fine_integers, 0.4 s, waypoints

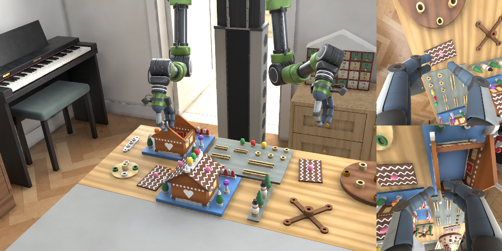R 561 -94 146, -8 14 -99, -100 0 8, 16, tips 0 -18 145, 12 16 147, -12 16 147. L 449 489 204, 17 12 -98, 95 -29 12, 30, tips 0 24 145, 12 -23 146, -12 -24 147. Base. Camera 1863 635 951, -79 -39 -48, -41 91 -7
56061,-9353,14567,-21813,21873,2349,1644,0,-1753,14497,1152,1612,14702,-1151,1590,14682,44886,48922,20425,25022,18711,3277,3025,0,2402,14503,1151,-2301,14625,-1152,-2366,14681,0,0,0

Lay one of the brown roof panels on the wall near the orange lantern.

60695,-8966,21837,-20314,23431,1555,2409,0,-2088,14494,1151,2076,14705,-1152,1994,14685,44880,48928,20425,25021,18710,3278,3040,0,2410,14499,1152,-2244,14619,-1152,-2375,14675,1,0,-3
